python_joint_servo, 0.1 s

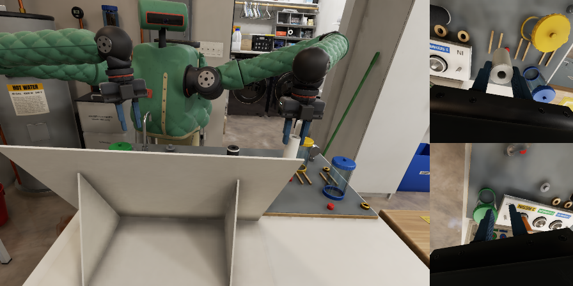R joints 102 18 -82 110 -80 88 -131, 603 161 1072, 5 15 -99, -71 70 7, 28. L joints 28 114 -24 121 111 -84 35, 493 617 1053, 0 0 -100, -27 96 0, 36. Torso joints 558. Base. Camera 1135 521 1314, -88 -19 -43, -24 97 6
right.servo_j([1.772, 0.309, -1.440, 1.928, -1.389, 1.528, -2.284])
right.gripper.move(0.028)
left.servo_j([0.489, 1.994, -0.425, 2.114, 1.932, -1.458, 0.605])
left.gripper.move(0.036)
torso.move(0.558)
base.move(0.000, 0.000, 0.000)

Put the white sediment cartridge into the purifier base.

right.servo_j([1.746, 0.379, -1.420, 2.047, -1.414, 1.500, -2.403])
left.servo_j([0.362, 1.929, -0.248, 2.125, 1.920, -1.497, 0.704])
left.gripper.move(0.001)
base.move(0.000, 0.000, 0.001)
